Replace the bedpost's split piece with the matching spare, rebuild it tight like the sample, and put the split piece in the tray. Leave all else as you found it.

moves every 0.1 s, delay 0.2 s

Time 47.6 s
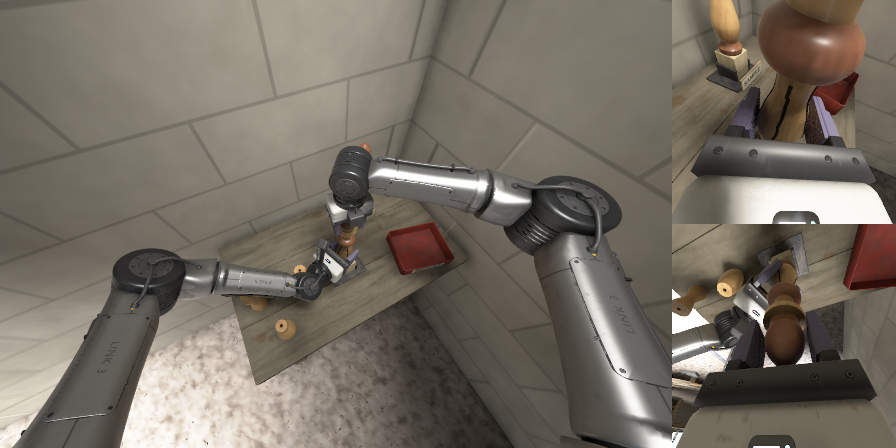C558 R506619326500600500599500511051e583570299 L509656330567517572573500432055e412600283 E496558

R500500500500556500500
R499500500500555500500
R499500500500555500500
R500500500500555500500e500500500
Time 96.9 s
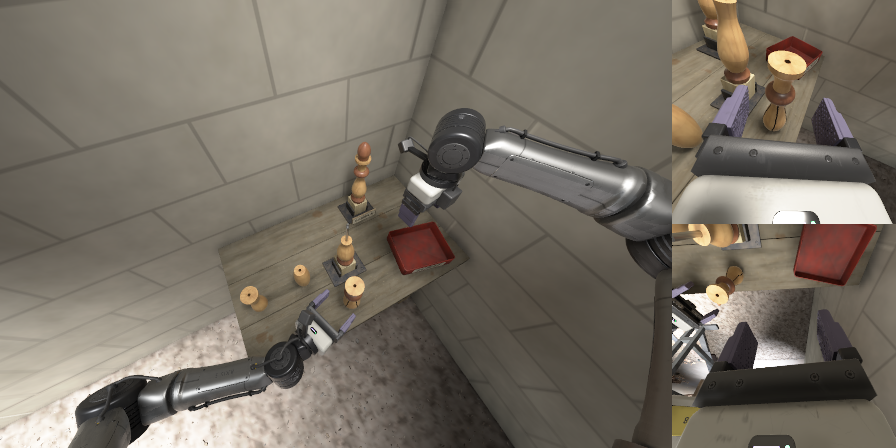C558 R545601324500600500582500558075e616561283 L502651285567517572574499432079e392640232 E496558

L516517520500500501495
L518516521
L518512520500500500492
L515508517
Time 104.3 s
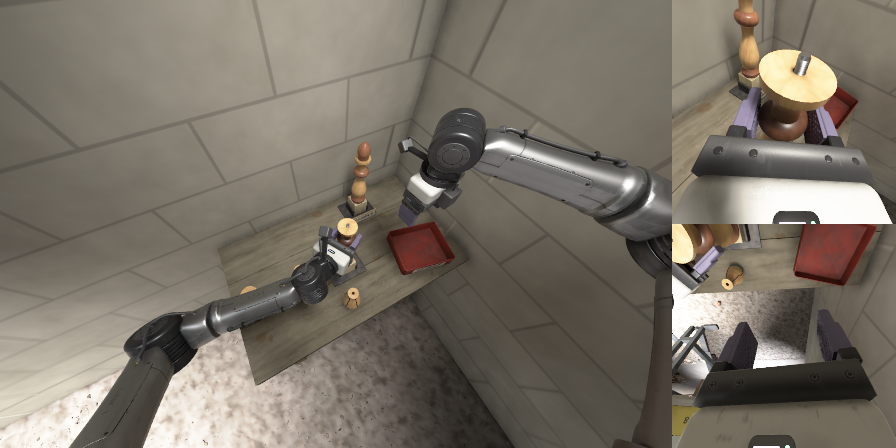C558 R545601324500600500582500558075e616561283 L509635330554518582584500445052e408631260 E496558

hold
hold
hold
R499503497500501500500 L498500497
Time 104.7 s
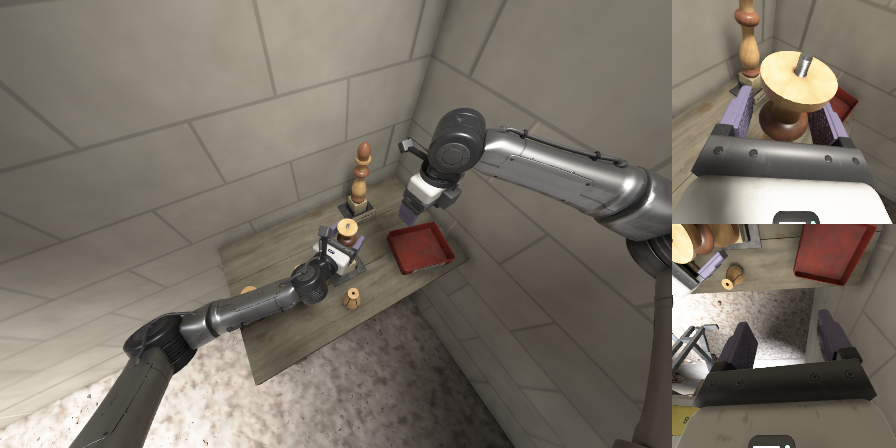C558 R545601324500600500582500558075e616561283 L508635330554518583584500445073e408631260 E496558

R498509491500504500500 L495500491
R495517481500509500500 L489500483
R493524472500513500500 L483500473
R490533463500518500500 L478497465
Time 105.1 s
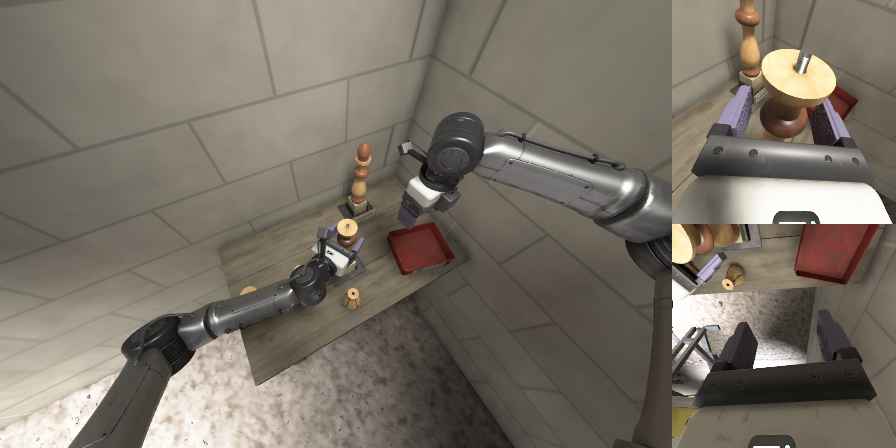C558 R545602322500600500583500556075e616561283 L507635328554518583584500446073e407632259 E496558

R488540455500524500500 L474492460
R488545451500529500500 L474488461
R489547451500532500500 L477486465
R491549452500535500500e498528499 L483487473
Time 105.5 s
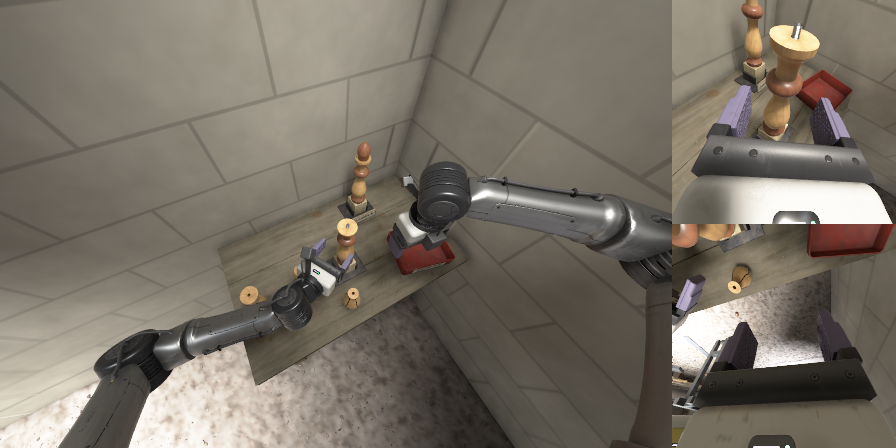C558 R540619304500600500597500526075e618571281 L497633312554518583584500446073e393632248 E496558

R493552454500537500500e495531499 L488490481
R495554457500538500500e495539496 L493494489
R497555459500540500500
R500556461500541500500
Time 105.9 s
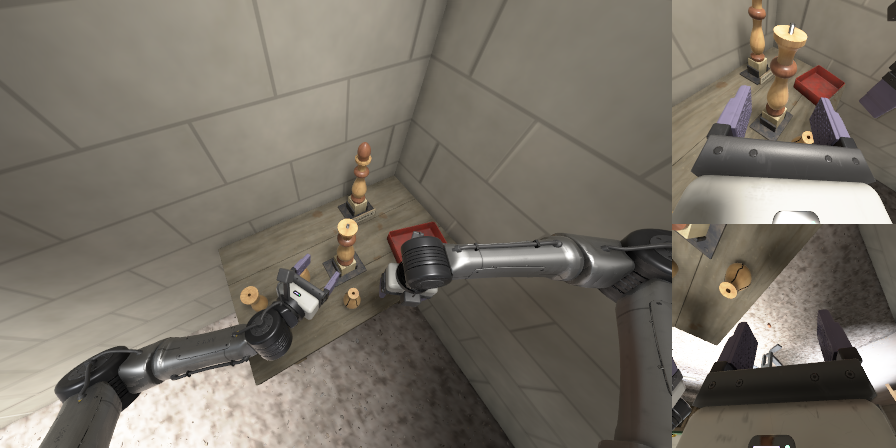C558 R536641284500600500596500474075e617586280 L490628301554518582584500445073e386630243 E496558

R502558462500541501500
R503560464500542501500
R504560465500543500500
R505560466500543500500
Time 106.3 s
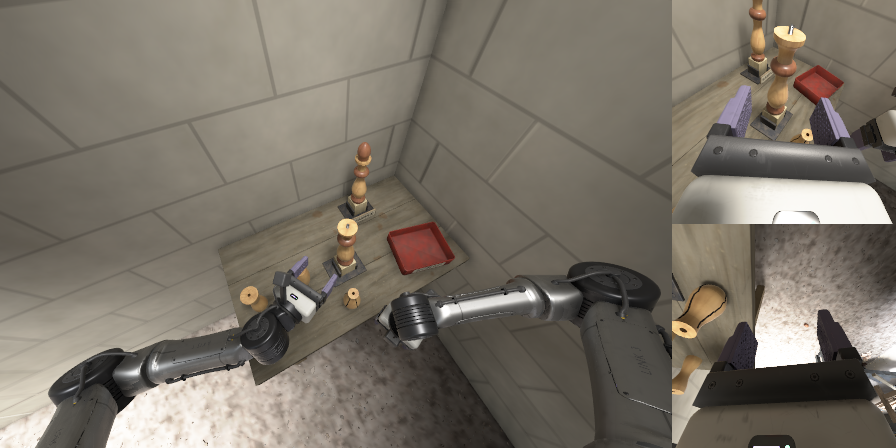C558 R536666267500600500564500423075e616607271 L489628301554518582584500445073e386630243 E496558

R506560466500542500500
R508560466500542500500
R509559465501542500500
R510558463501541500500e499528457
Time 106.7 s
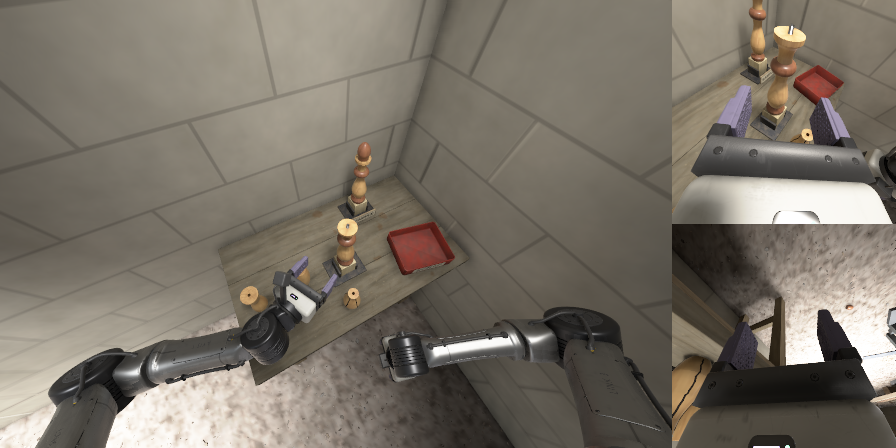C558 R538689254500600500512500401075e617621259 L489628301554518582584500445073e386630243 E496558

R511557461500540500500e498525457
R512555461500538500500e498522456
R514554459500537500500e497520454
R516552458500535501497e495517454
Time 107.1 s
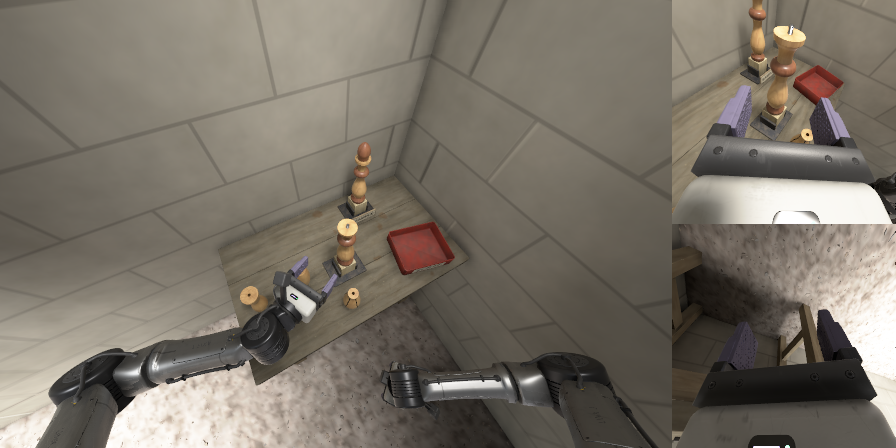C558 R543719235500600500446500416075e616637234 L489628301554518582584500445073e386630243 E496558

R518550456500533501500e494514455
R519548456501531500496e491513456
R519548455500529500500e487513457
R518543458500523500500e485511463
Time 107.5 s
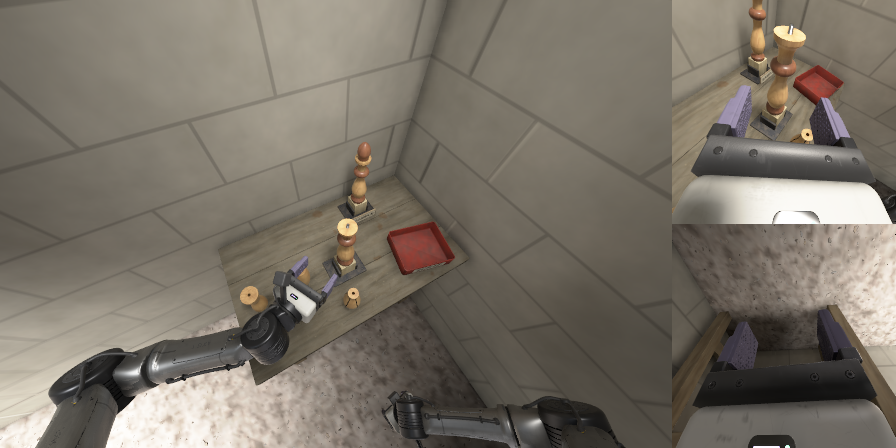C558 R551742216500600500411500454075e613644215 L489628301554518582584500445073e386630243 E496558

R515537464500516500500
R512528473500510500500
R509520481
R505512489
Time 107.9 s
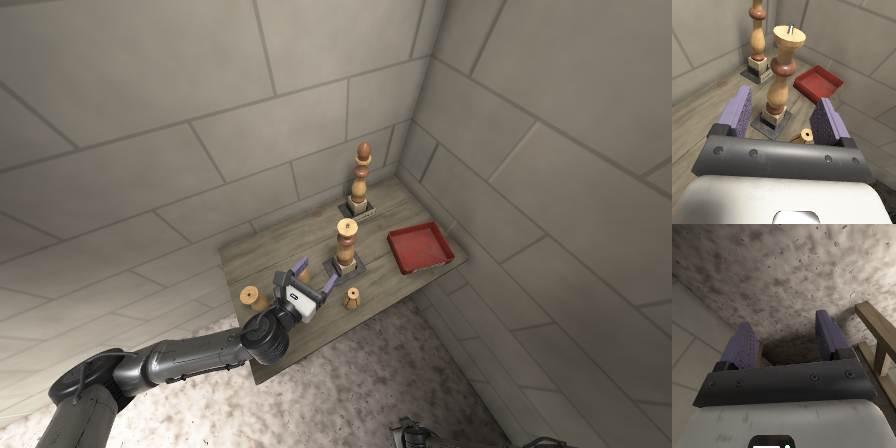C558 R558760199500600500401500483071e606648201 L489628301554518582584500445073e386630243 E496558

hold
hold
hold
hold
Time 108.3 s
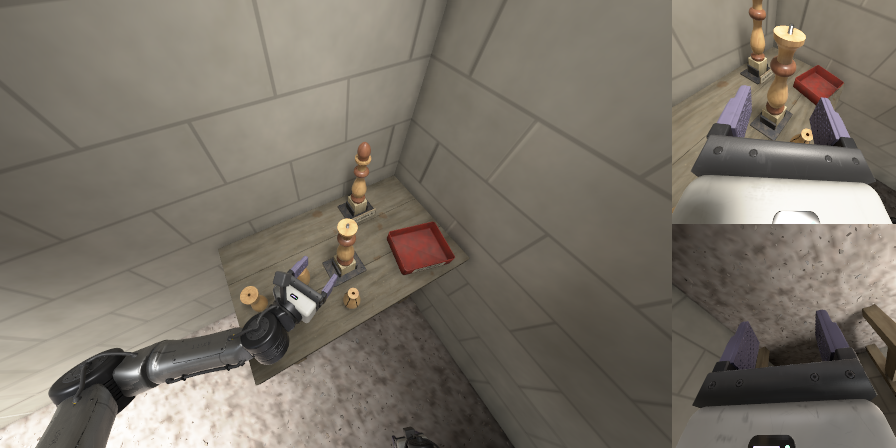C558 R560764195500600500401500485071e604649199 L489628301554518582584500445073e386630243 E496558

B500502500
B497507498
B494513496
B491521495
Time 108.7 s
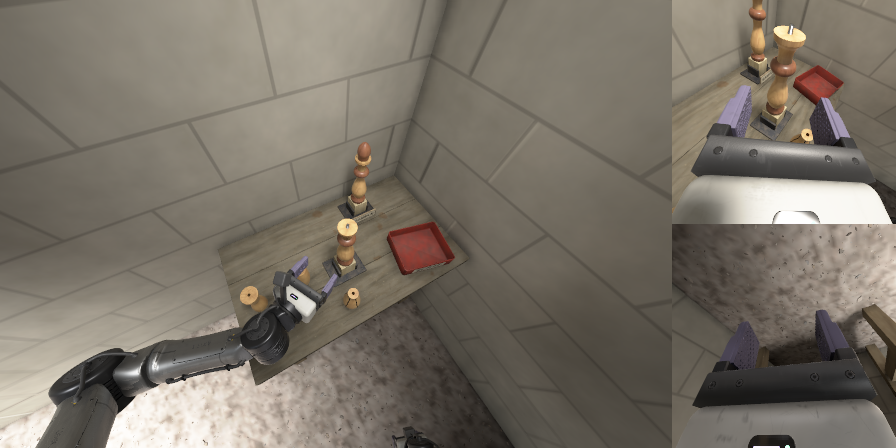C558 R560764195500600500401500485071e604649199 L490628301554518582584500446073e386630243 E496558

B487528493
B484534491
B482540489
B479545488
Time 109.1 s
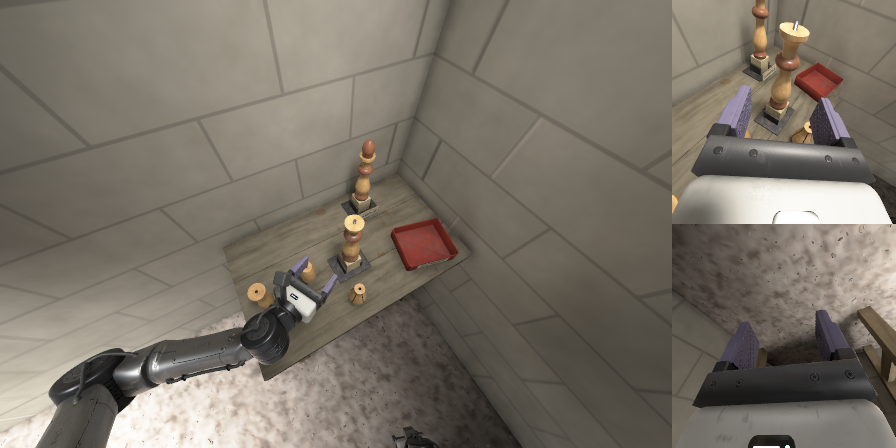C558 R560764195500600500401500485071e602649197 L490628301554518583584500446073e384630242 E496558

B476550487
B473554486
B471557484
B469560483
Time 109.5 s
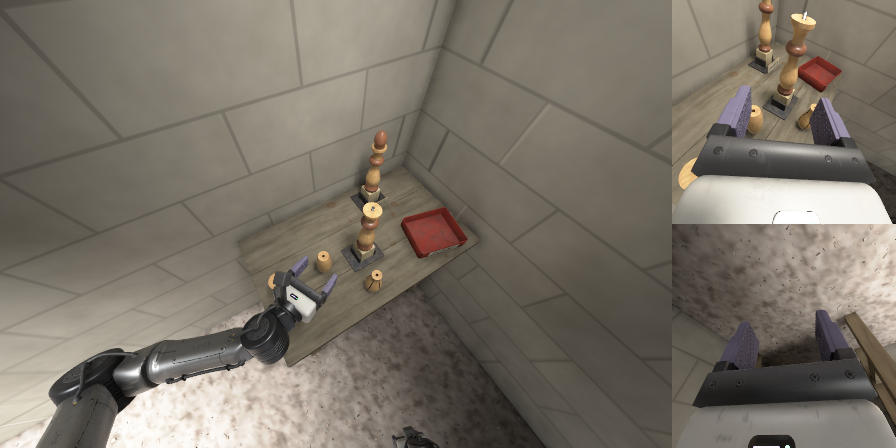C558 R560764195500600500401500485071e601649197 L490628301554518583584500446073e383630241 E496558

B467561483
B466561484
B465561483
B464561483
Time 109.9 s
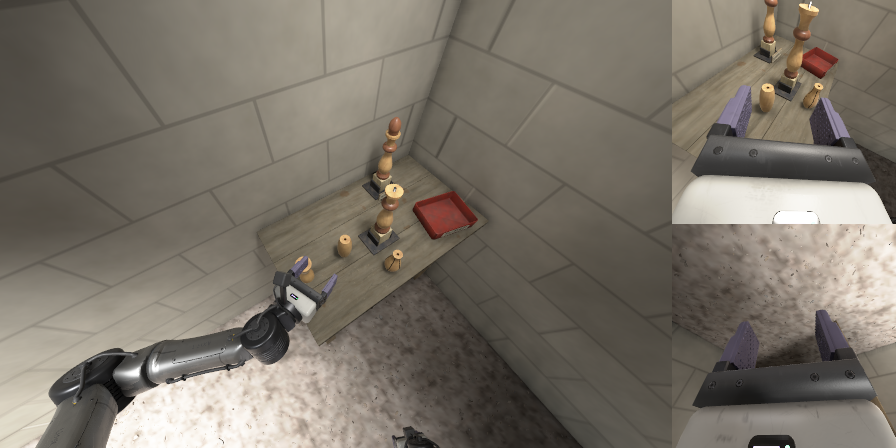C558 R560764195500600500401500485071e604649199 L489628301554518583584500446073e386630243 E496558

B464560483
B464557484
B465553485
B468549486
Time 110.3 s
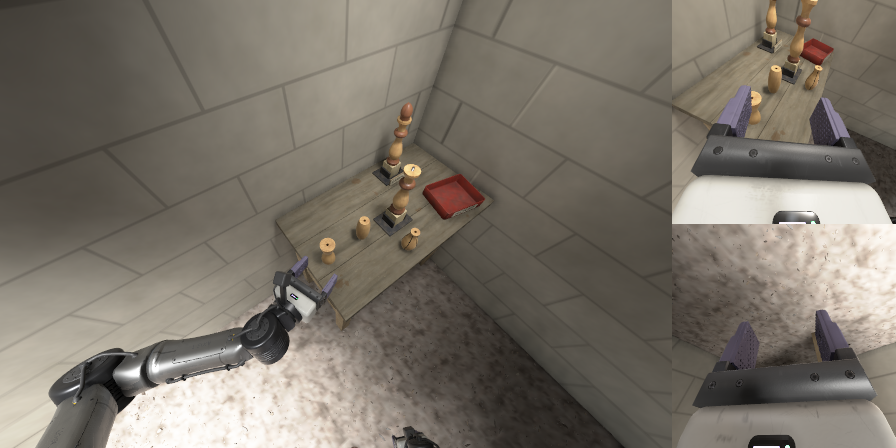C558 R559764195500600500401500485071e601649196 L489628301554518582584500446073e384630241 E496558

B470546487
B472541488
B474535489
B478530491
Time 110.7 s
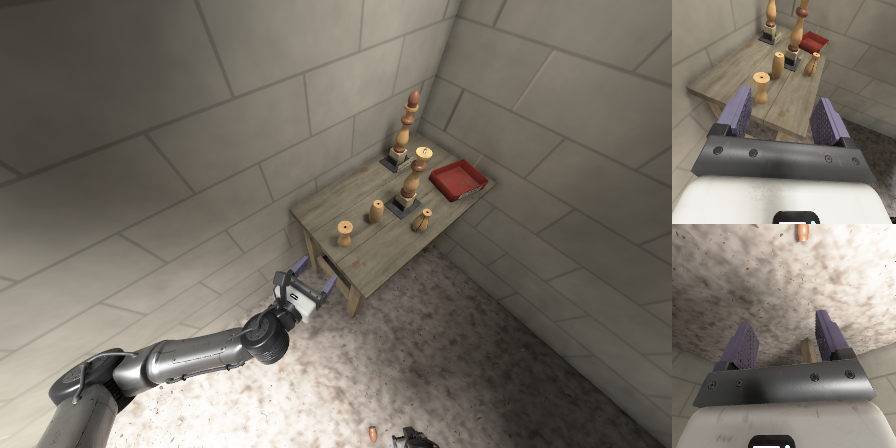C558 R559764195500600500401500485071e604649199 L489628301554518582584500445073e386630243 E496558

B483525493
L500499502 B487518495
B491511496
B495505498
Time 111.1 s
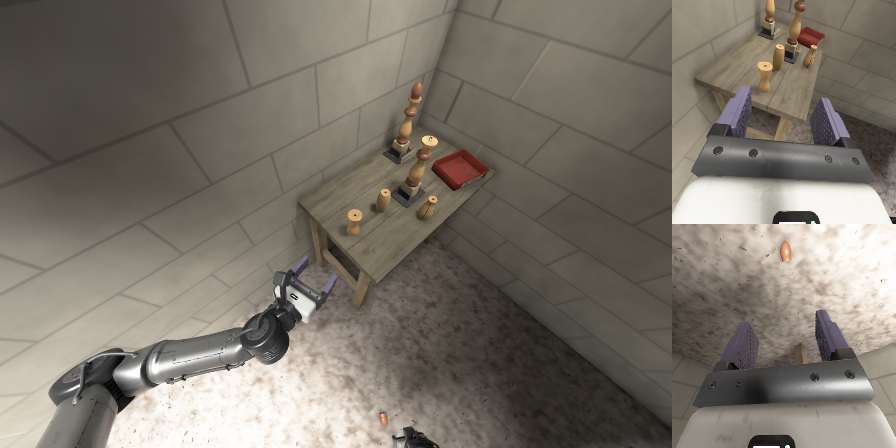C558 R559764195500600500401500485071e603649198 L489628301554518582584500445073e385630242 E496558

hold
hold
R500500502
hold
